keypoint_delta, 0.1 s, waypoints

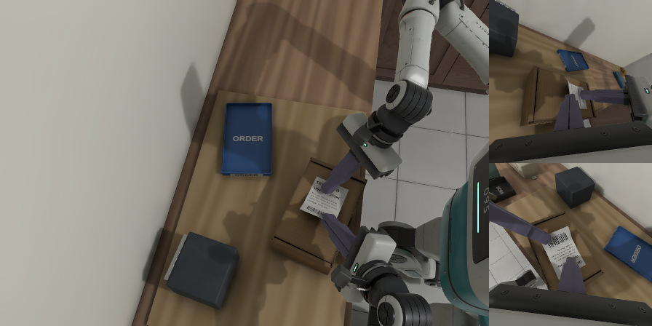R 140 827 368, -45 86 -24, -46 0 89, 0. L 130 808 284, -28 56 78, 32 -70 63, 0. Base. Camera 917, -5 89 46, 100 5 0

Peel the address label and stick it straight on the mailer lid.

R499505500502500500502500500 L500500500504492508496510492 B500500500
